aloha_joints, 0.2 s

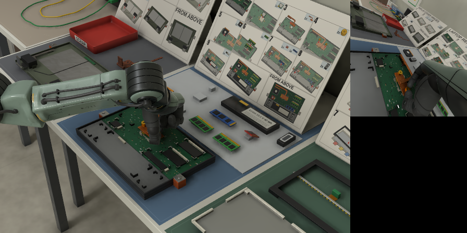R joints 21 13 92 36 -95 -72, 567 -53 22, 0 0 -100, 54 84 0, 1, tips 22 40 128, 25 67 130, 8 53 85, -13 49 76. Torso joints 678. Base. Camera 351 -1024 790, 21 79 -58, 96 -27 -3
[0.366, 0.228, 1.600, 0.637, -1.659, -1.258, 0.01, 0.022, 0.040, 0.128, 0.025, 0.067, 0.130, 0.008, 0.053, 0.085, -0.013, 0.049, 0.076, 0.678, 0.000, 0.000, 0.000]

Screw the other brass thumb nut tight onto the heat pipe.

[0.363, 0.175, 1.670, 0.597, -1.575, -1.108, 0.00, 0.024, 0.059, 0.119, 0.028, 0.050, 0.120, 0.008, 0.053, 0.082, -0.013, 0.049, 0.073, 0.678, 0.000, 0.000, 0.000]
